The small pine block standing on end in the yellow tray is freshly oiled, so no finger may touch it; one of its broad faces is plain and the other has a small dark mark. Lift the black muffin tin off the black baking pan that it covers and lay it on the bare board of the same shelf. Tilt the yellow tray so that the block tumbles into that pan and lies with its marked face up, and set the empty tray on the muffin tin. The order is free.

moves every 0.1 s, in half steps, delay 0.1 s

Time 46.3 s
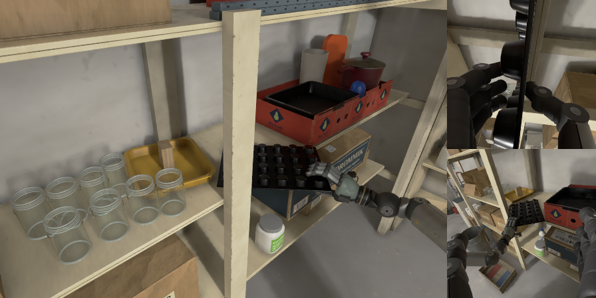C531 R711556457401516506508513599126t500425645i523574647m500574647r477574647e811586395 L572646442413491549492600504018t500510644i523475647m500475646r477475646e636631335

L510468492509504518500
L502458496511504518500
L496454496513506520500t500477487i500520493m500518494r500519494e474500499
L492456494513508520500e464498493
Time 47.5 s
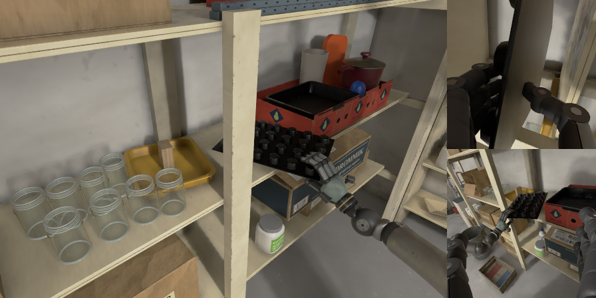C531 R711556457401516506508513599126t500425645i523574647m500574647r477574647e811586395 L564632439444467576480594526018t500508642i523473648m500473647r477473647e609621318

L455494520502536504500
L455494522504534502500
L457494523504530502500
L467496515504522502500
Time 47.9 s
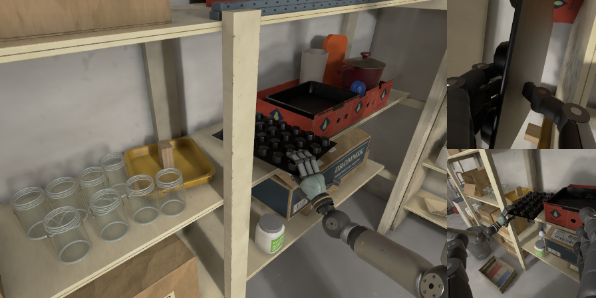C531 R711556457401516506508513599126t500425645i523574647m500574647r477574647e811586395 L555632444465468588488595530018t500509642i523474647m500473647r477473647e592613317

L480494509504516502500
hold
hold
L502494498506500500500t500480490
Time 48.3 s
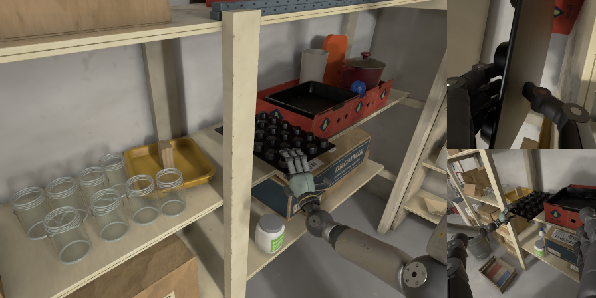C531 R711556457401516506508513599126t500425645i523574647m500574647r477574647e811586395 L551632446474469591490595530018t500509642i523474647m500473647r477473647e585610319

hold
hold
hold
Lt500480491m500519493
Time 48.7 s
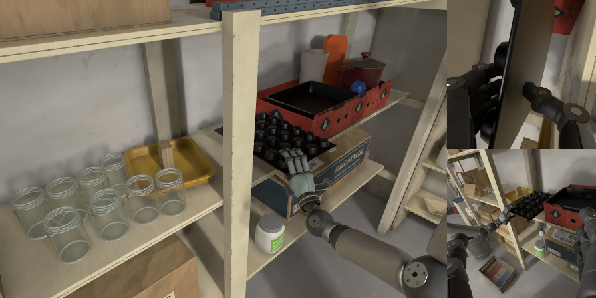C531 R711556457401516506508513599126t500425645i523574647m500574647r477574647e811586395 L551632446474468591491595530018t500509642i523474647m500473647r477473647e585610319

L504494496508500500500
L504492496
hold
L502494498
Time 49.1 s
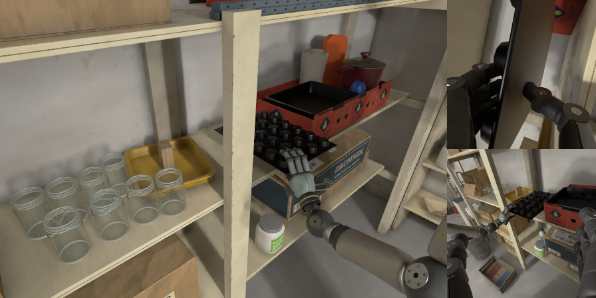C531 R711556457401516506508513599126t500425645i523574647m500574647r477574647e811586395 L551632446474468591491595531018t500509642i523474647m500473647r477473647e586610319

Lt500481492r500521492
hold
L502498500
L504506502504498500500
